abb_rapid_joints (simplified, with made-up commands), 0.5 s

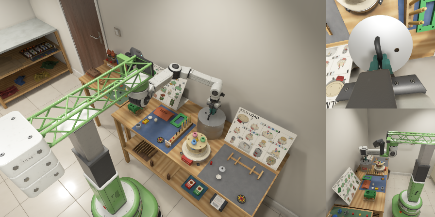R joints -9 88 102 79 -90 -79 110, 784 -292 1014, 0 0 -100, 0 100 0, 14. Torso joints 523. Base. Camera -358 -868 2305, 51 49 -71, 66 -75 -4
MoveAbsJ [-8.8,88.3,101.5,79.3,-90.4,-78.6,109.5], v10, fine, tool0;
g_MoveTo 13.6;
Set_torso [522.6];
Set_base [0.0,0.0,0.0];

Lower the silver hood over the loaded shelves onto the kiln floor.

MoveAbsJ [-9.9,96.4,96.3,81.2,-97.3,-84.7,94.5], v200, fine, tool0;
g_MoveTo 0.0;
